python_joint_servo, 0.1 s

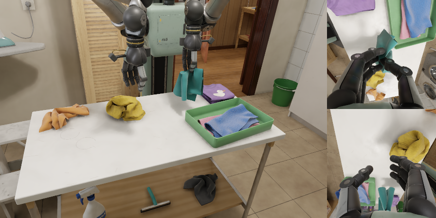R joints 139 39 -137 89 -81 36 -64, 553 -355 1000, -1 0 -100, -98 -18 1, 40, tips 0 -30 145, 23 28 147, 0 28 147, -23 28 147. L joints 132 -3 -108 88 -70 36 -12, 495 -88 1006, 11 -2 -99, 96 -24 11, 0, tips 0 5 143, 23 -2 144, 0 -12 147, -23 -2 144. Torso joints 604. Base. Camera 1327 -592 1374, -78 36 -51, 40 92 3
right.servo_j([2.434, 0.688, -2.392, 1.552, -1.408, 0.632, -1.112])
right.gripper.move(0.040)
right.move_thumb(0.000, -0.030, 0.145)
right.move_index(0.023, 0.028, 0.147)
right.move_middle(0.000, 0.028, 0.147)
right.move_ring(-0.023, 0.028, 0.147)
left.servo_j([2.301, -0.052, -1.882, 1.532, -1.225, 0.630, -0.211])
left.gripper.move(0.000)
left.move_thumb(0.000, 0.005, 0.143)
left.move_index(0.023, -0.002, 0.144)
left.move_middle(0.000, -0.012, 0.147)
left.move_ring(-0.023, -0.002, 0.144)
torso.move(0.604)
base.move(0.000, 0.000, 0.000)

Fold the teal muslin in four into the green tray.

left.servo_j([2.323, -0.052, -1.913, 1.535, -1.200, 0.643, -0.092])
left.move_thumb(0.000, -0.003, 0.140)
left.move_index(0.023, -0.001, 0.144)
left.move_middle(0.000, -0.002, 0.144)
left.move_ring(-0.023, -0.001, 0.144)
base.move(0.000, 0.000, 0.001)
